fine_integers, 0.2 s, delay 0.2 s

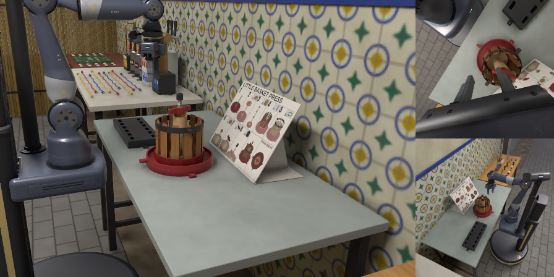R 354 -29 338, 1 0 -100, 57 82 0, 50. Base. Camera -16 -1335 587, 38 86 -33, 92 -40 3
35425,-2909,33795,9428,29901,-16,5022,0,0,0

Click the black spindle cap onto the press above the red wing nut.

31387,-2868,35624,9443,29969,-48,5022,1,14,-1
